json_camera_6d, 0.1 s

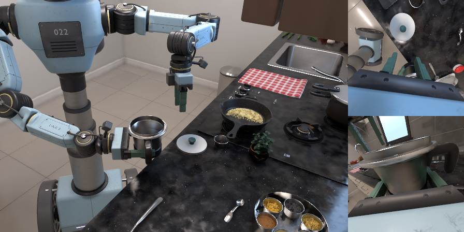R -75 87 933, 100 -1 8, 7 55 -83, 91. L 21 -37 968, -1 90 44, 26 42 -87, 46. Camera 1539, 4 -84 -54
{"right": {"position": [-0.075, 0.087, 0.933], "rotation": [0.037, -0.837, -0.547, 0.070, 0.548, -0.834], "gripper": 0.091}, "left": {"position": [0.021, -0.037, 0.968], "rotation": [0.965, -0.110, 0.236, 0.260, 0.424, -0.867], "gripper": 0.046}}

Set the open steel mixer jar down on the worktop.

{"right": {"position": [-0.075, 0.086, 0.932], "rotation": [0.037, -0.837, -0.546, 0.068, 0.547, -0.834], "gripper": 0.081}, "left": {"position": [-0.026, -0.040, 0.947], "rotation": [0.966, -0.109, 0.236, 0.260, 0.417, -0.871], "gripper": 0.047}}
